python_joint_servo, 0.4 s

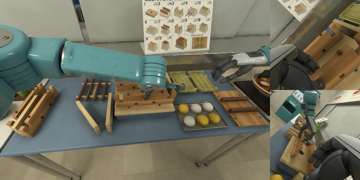R joints 56 53 -6 72 111 -104 -65, 502 -378 208, 8 40 -91, 18 90 41, 23, tips 15 28 124, 24 66 125, 6 66 125. L joints 112 -2 -103 94 63 -81 100, 504 -84 137, 1 1 -100, -100 0 -1, 11, tips 15 -34 124, 23 -60 125, 7 -60 125. Torso joints 239. Base. Head -5 45. Camera 178 -8 496, 71 -7 -70, -9 -100 0
right.servo_j([0.977, 0.924, -0.113, 1.258, 1.935, -1.813, -1.134])
right.gripper.move(0.023)
right.move_thumb(0.015, 0.028, 0.124)
right.move_index(0.024, 0.066, 0.125)
right.move_middle(0.006, 0.066, 0.125)
left.servo_j([1.958, -0.030, -1.791, 1.636, 1.093, -1.420, 1.749])
left.gripper.move(0.011)
left.move_thumb(0.015, -0.034, 0.124)
left.move_index(0.023, -0.060, 0.125)
left.move_middle(0.007, -0.060, 0.125)
torso.move(0.239)
base.move(0.000, 0.000, 0.000)
head.move(-0.095, 0.778)

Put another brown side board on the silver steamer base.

right.servo_j([0.978, 0.923, -0.113, 1.257, 1.935, -1.814, -1.134])
right.move_thumb(0.015, 0.027, 0.124)
right.move_middle(0.006, 0.066, 0.126)
left.servo_j([1.893, -0.040, -1.754, 1.618, 1.037, -1.478, 1.728])
left.gripper.move(0.000)
left.move_thumb(0.016, -0.047, 0.120)
left.move_index(0.022, -0.053, 0.123)
left.move_middle(0.006, -0.054, 0.122)
head.move(-0.096, 0.779)
